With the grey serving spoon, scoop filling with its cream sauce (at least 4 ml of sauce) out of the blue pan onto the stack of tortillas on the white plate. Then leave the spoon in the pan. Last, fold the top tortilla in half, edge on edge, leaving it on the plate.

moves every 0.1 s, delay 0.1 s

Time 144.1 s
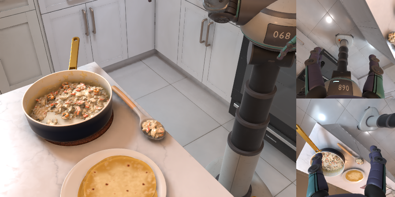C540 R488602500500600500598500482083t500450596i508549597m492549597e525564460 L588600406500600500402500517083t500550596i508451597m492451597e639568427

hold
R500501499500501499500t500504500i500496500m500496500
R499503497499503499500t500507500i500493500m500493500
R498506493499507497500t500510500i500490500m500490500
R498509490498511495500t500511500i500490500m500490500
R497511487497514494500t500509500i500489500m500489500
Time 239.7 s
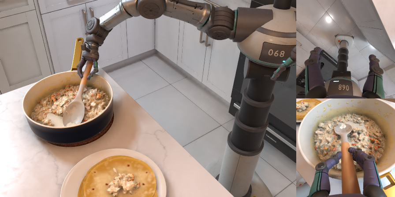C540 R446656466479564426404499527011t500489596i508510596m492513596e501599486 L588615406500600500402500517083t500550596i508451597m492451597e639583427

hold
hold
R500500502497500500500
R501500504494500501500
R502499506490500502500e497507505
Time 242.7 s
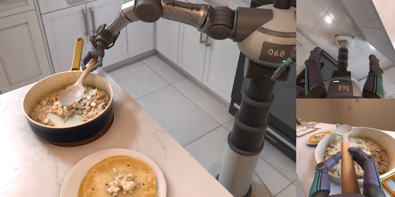C540 R449649467475522406404504526011t500489596i508510596m492512596e499604491 L588615406500600500402500517083t500550596i508451597m492451597e639583427

hold
hold
hold
hold
hold
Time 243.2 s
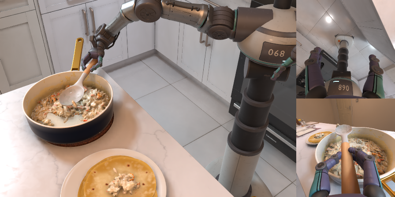C540 R449649467475522406404504526011t500489596i508510596m492512596e499604491 L588615406500600500402500517083t500550596i508451597m492451597e639583427

hold
hold
hold
hold
hold
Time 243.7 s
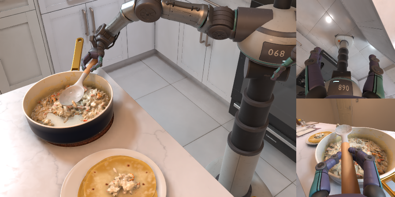C540 R449649467475522406404504526011t500489596i508510596m492512596e499604491 L588615406500600500402500517083t500550596i508451597m492451597e639583427

hold
hold
hold
hold
hold
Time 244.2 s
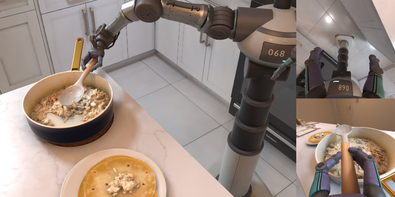C540 R449649467475522406404504526011t500489596i508510596m492512596e499604491 L588615406500600500402500517083t500550596i508451597m492451597e639583427

hold
hold
hold
hold
hold
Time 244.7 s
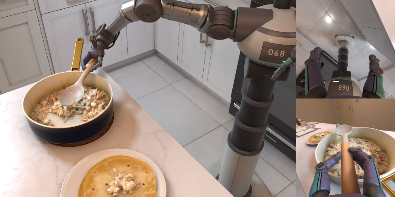C540 R449649467475522406404504526011t500489596i508510596m492512596e499604491 L588615406500600500402500517083t500550596i508451597m492451597e639583427

hold
hold
hold
hold
hold
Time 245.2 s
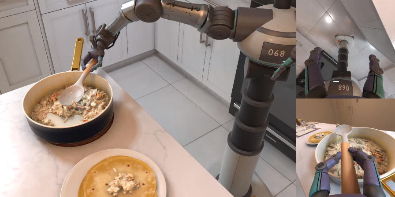C540 R449649467475522406404504526011t500489596i508510596m492512596e499604491 L588615406500600500402500517083t500550596i508451597m492451597e639583427

hold
hold
hold
hold
hold
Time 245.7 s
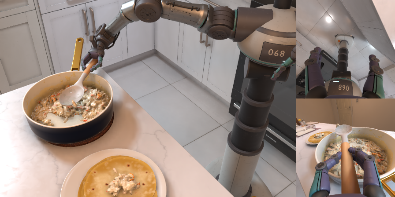C540 R449649467475522406404504526011t500489596i508510596m492512596e499604491 L588615406500600500402500517083t500550596i508451597m492451597e639583427

hold
hold
hold
hold
hold
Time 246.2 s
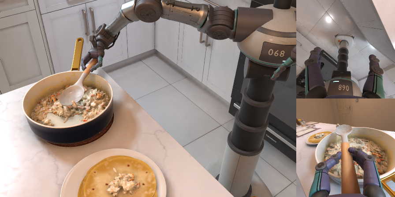C540 R449649467475522406404504526011t500489596i508510596m492512596e499604491 L588615406500600500402500517083t500550596i508451597m492451597e639583427

R503498497501503499500e502493491
R507496494503507498500
R512494490505511496500
R516493487507514495500
R518492485507515495500
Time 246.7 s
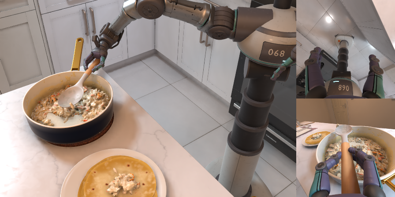C540 R452648465467527410407506536011t500489596i508510596m492512596e502598486 L588615406500600500402500517083t500550596i508451597m492451597e639583427

R518492485508516495500
R517493485508516495500
R518493485507516494500
R518492486507516494500
R517492485508515495500
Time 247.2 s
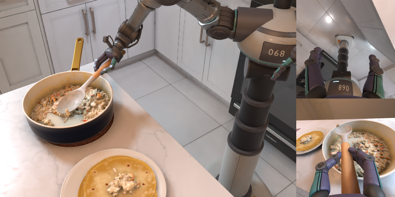C540 R461644457446543428422507563011t500489596i508510596m492512596e514581472 L588615406500600500402500517083t500550596i508451597m492451597e639583427

R517493485508515495500
R517493485507516494500
R517492485507516494500
R517492485507515495500
R513494484507516494500
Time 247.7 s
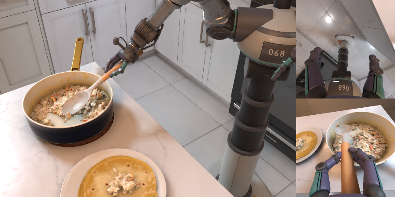C540 R471641449434559454445504584011t500489596i508510596m492512596e534573459 L588615406500600500402500517083t500550596i508451597m492451597e639583427

R509496482505516494500
R504498481503516494500
R499499481502517493500
R497499480502517493500
R496500480502517493500
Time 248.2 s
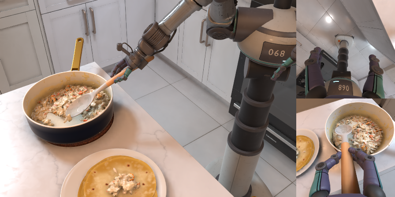C540 R474639440431570480473501596011t500489596i508510596m492512596e545572455 L588615406500600500402500517083t500550596i508451597m492451597e639583427

R497500480502517493500e482504504
R497500480501516493500e479506504
R496500480501516493500e478510500
R497501481502517493500e478514496
R497502482501515494500e480517494
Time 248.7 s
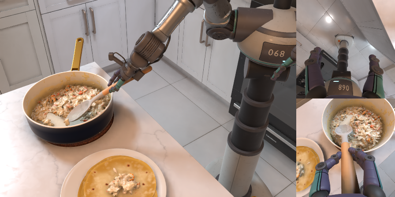C540 R473640428439579503504500600011t500489596i508510596m492512596e536575456 L588615406500600500402500517083t500550596i508451597m492451597e639583427

R497503485501513495500e483517493
R498506491501509497500e487515493
R498510496500505499500e492511495
R496511498500503501500e494510495
R493510499501502502500e494510495
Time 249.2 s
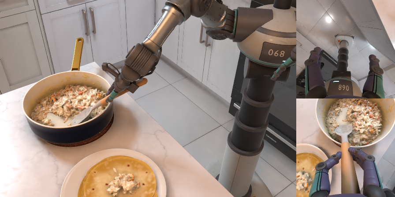C540 R471643422447583516525497597011t500489596i508510596m492512596e528583452 L588615406500600500402500517083t500550596i508451597m492451597e639583427

R490509500501502504500
R487508501501502506500
R485509503501502507500
R486510504502502508500
R490509505502501510500
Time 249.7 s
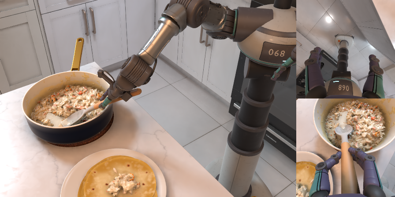C540 R465648422441578520530498595011t500489596i508510596m492512596e525589449 L588615406500600500402500517083t500550596i508451597m492451597e639583427

R494508504502501511500
R499506504503500513500
R504503504503498515500
R508500505504497517500i500480488
R509498506504497518500
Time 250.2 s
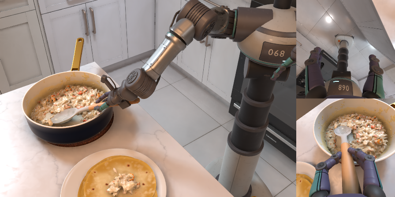C540 R463652424425562524530500595010t500489596i508509596m492513596e532594441 L588615406500600500402500517083t500550596i508451597m492451597e639583427

R509497506503495517500
R510497506502494517500
R511498507502492516500e545536483
R513498507501490514500
R511498506501492511500
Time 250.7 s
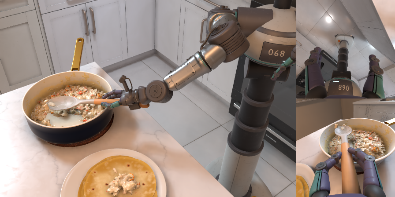C540 R468650428407533517519503598010t500489596i508509596m492513596e553606431 L588615406500600500402500517083t500550596i508451597m492451597e639583427

R509499504500494507500
R505500502
hold
R500499501500500501500
hold
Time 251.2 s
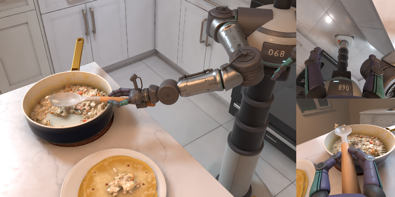C540 R472650429403523508509504599010t500489596i508509596m492513596e566622430 L588615406500600500402500517083t500550596i508451597m492451597e639583427

hold
hold
hold
hold
hold
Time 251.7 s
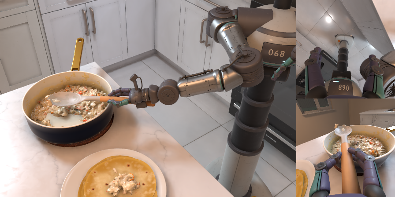C540 R472650429403522508509504600010t500489596i508509596m492513596e566623430 L588615406500600500402500517083t500550596i508451597m492451597e639583427

hold
hold
hold
hold
hold
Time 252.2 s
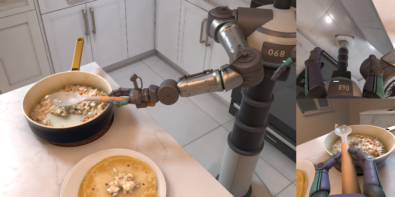C540 R472650429403522508509504600010t500489596i508509596m492513596e566623430 L588615406500600500402500517083t500550596i508451597m492451597e639583427

hold
hold
hold
Rt500525484i500480489m500476486
hold
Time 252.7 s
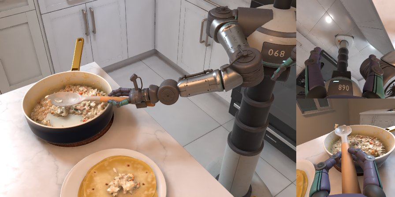C540 R472650429403522508509504600010t500489596i508509596m492513596e566623430 L588615406500600500402500517083t500550596i508451597m492451597e639583427

hold
hold
hold
hold
hold
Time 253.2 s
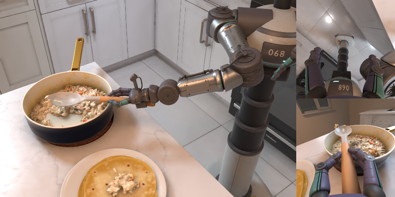C540 R472650429403522508509504600010t500489596i508509596m492513596e566623430 L588615406500600500402500517083t500550596i508451597m492451597e639583427

hold
hold
hold
hold
hold
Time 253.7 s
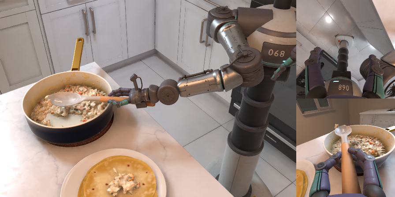C540 R472650429403522508509504600010t500489596i508509596m492513596e566623430 L588615406500600500402500517083t500550596i508451597m492451597e639583427

hold
hold
hold
hold
hold
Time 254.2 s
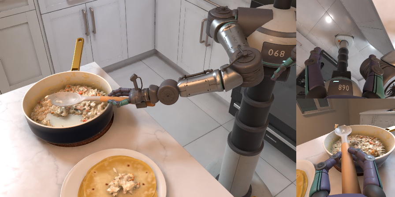C540 R472650429403522508509504600010t500489596i508509596m492513596e566623430 L588615406500600500402500517083t500550596i508451597m492451597e639583427

hold
Ri500481490
hold
hold
hold
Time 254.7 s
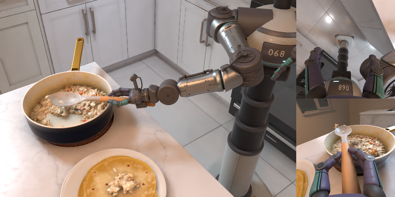C540 R472650429403522508509504600010t500489596i508509596m492513596e566623430 L588615406500600500402500517083t500550596i508451597m492451597e639583427

hold
hold
hold
hold
hold
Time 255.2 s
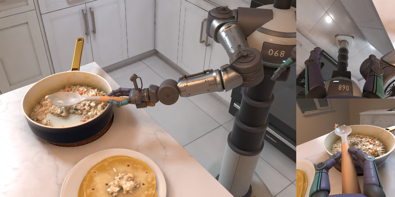C540 R472650429403522508509504600010t500489596i508509596m492513596e566623430 L588615406500600500402500517083t500550596i508451597m492451597e639583427

hold
hold
hold
hold
hold
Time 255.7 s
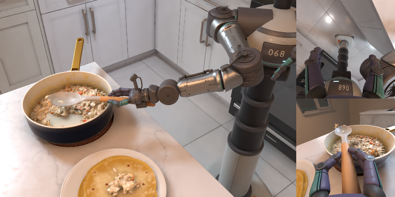C540 R472650429403522508509504600010t500489596i508509596m492513596e566623430 L588615406500600500402500517083t500550596i508451597m492451597e639583427

hold
hold
hold
hold
hold
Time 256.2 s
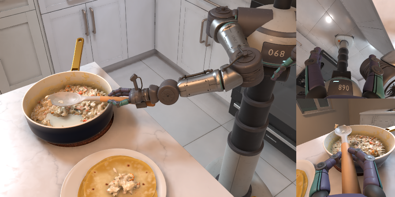C540 R472650429403522508509504600010t500489596i508509596m492513596e566623430 L588615406500600500402500517083t500550596i508451597m492451597e639583427

hold
hold
hold
hold
hold
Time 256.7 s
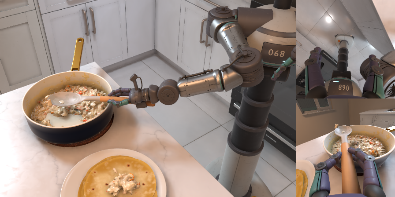C540 R472650429403522508509504600010t500489596i508509596m492513596e566623430 L588615406500600500402500517083t500550596i508451597m492451597e639583427

hold
hold
hold
hold
hold
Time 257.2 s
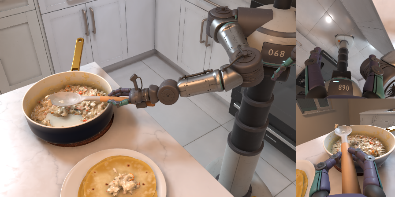C540 R472650429403522508509504600010t500489596i508509596m492513596e566623430 L588615406500600500402500517083t500550596i508451597m492451597e639583427

hold
hold
hold
Ri500482491m500476485
hold
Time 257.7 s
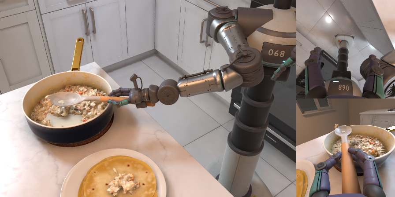C540 R472650429403522508509504600010t500489596i508509596m492513596e566623430 L588615406500600500402500517083t500550596i508451597m492451597e639583427

hold
hold
hold
hold
hold
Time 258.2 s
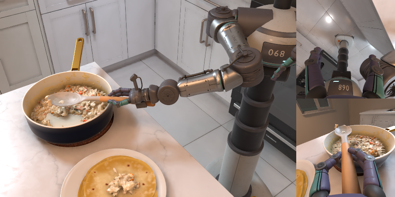C540 R472650429403522508509504600010t500489596i508509596m492513596e566623430 L588615406500600500402500517083t500550596i508451597m492451597e639583427

hold
hold
hold
hold
hold
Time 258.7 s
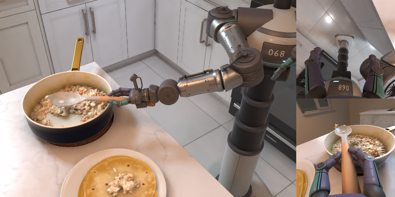C540 R472650429403522508509504600010t500489596i508509596m492513596e566623430 L588615406500600500402500517083t500550596i508451597m492451597e639583427

hold
hold
hold
hold
hold
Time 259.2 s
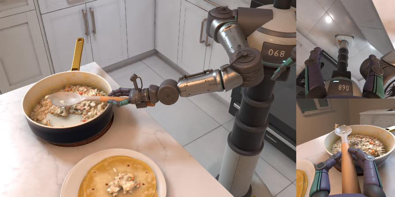C540 R472650429403522508509504600010t500489596i508509596m492513596e566623430 L588615406500600500402500517083t500550596i508451597m492451597e639583427

hold
hold
hold
hold
hold
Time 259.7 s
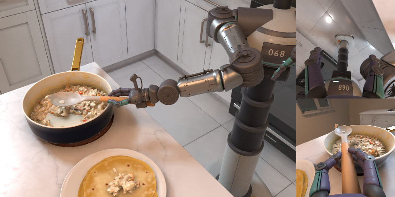C540 R472650429403522508509504600010t500489596i508509596m492513596e566623430 L588615406500600500402500517083t500550596i508451597m492451597e639583427

hold
hold
hold
hold
hold
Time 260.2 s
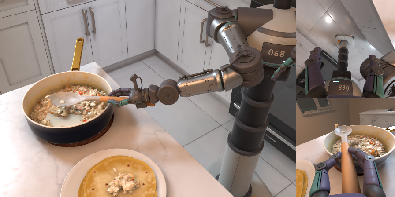C540 R472650429403522508509504600010t500489596i508509596m492513596e566623430 L588615406500600500402500517083t500550596i508451597m492451597e639583427

hold
R500497499500501497500
R501493497500502493500
R502489496499503489500
R504486494499503485500
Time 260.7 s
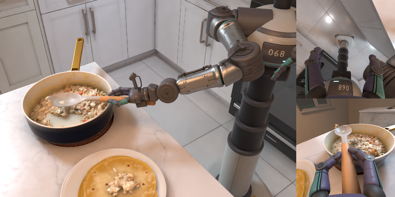C540 R472649429404527510511503599010t500489596i508509596m492513596e564615430 L588615406500600500402500517083t500550596i508451597m492451597e639583427

R505485492499503483500
R504484491499504483500
R504484491499504483500
R504484492499503482500
R502487494499503482500
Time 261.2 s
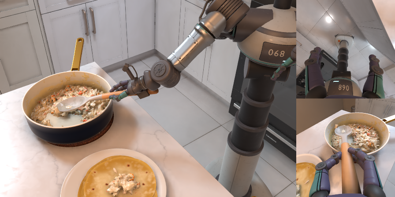C540 R474641424418555515518501598010t500489596i508509596m492513596e547585442 L588615406500600500402500517083t500550596i508451597m492451597e639583427

R498490496499503483500
R494494498498502483500
R492498499498501483500
R491500500498502485500i500483492m500475484
R491502500498502487500
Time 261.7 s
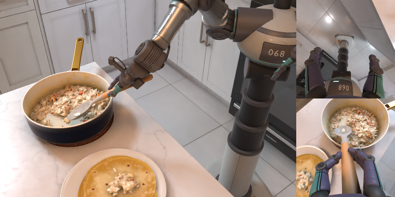C540 R473637422441579516522497597010t500489596i508509596m492513596e530580454 L588615406500600500402500517083t500550596i508451597m492451597e639583427

R494506500498501491500
R496510500
R496513501501500501500
R493513501501501504500
R489513501501501507500
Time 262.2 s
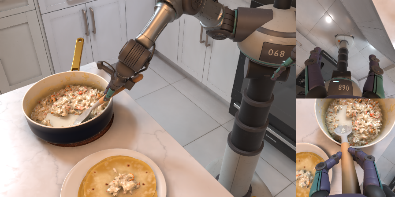C540 R470642422452586516524496597010t500489596i508509596m492513596e523584456 L588615406500600500402500517083t500550596i508451597m492451597e639583427

R486513502502501509500
R484512503502501509500
R484510503501501508500t500523486i500485494m500477486
R487507502501501506500t500519490i500489496m500481489
R491505502501501504500t500520489i500488495m500480488
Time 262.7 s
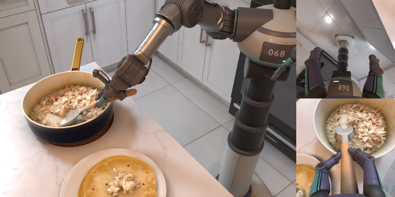C540 R462648423440578519527497596011t500489596i508509596m492512596e522590451 L588615406500600500402500517083t500550596i508451597m492451597e639583427

R495503502t500521488i500487494m500479487
Rt500522487i500486494m500478487
hold
hold
hold
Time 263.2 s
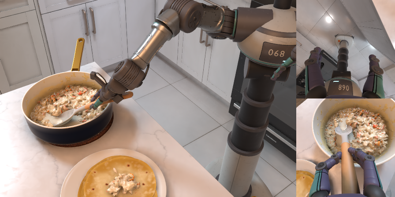C540 R459650424437575521528497596011t500489596i508510596m492513596e522592450 L588615406500600500402500517083t500550596i508451597m492451597e639583427

hold
hold
hold
hold
R502500500500500503500
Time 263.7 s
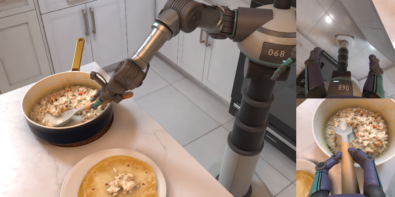C540 R460650424437575521527497596011t500489596i508510596m492513596e522592450 L588615406500600500402500517083t500550596i508451597m492451597e639583427

R504501500501500507500
R507502500502500511500e520501483
R509502500503500514500
R510502502504499516500
R509502503503498516500t500523486i500485493m500477486
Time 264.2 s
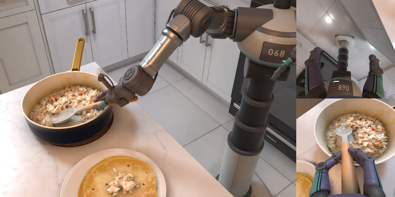C540 R462651424426564522528498596011t500489596i508510596m492513596e530593443 L588615406500600500402500517083t500550596i508451597m492451597e639583427

R509501504503497516500
R509500505503496516500t500525484i500483492m500476485
R509500506502495516500m500475485
R509502507502494515500
R509503508502492515500
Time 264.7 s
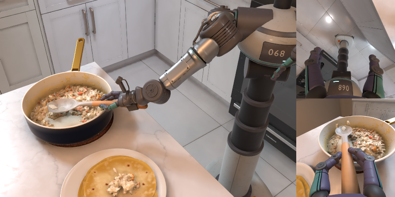C540 R466651426409537520521501598010t500489596i508510596m492513596e548602433 L588615406500600500402500517083t500550596i508451597m492451597e639583427

R510503507501492514500
R509502506500493510500
R506501504500495507500
R503501502
hold
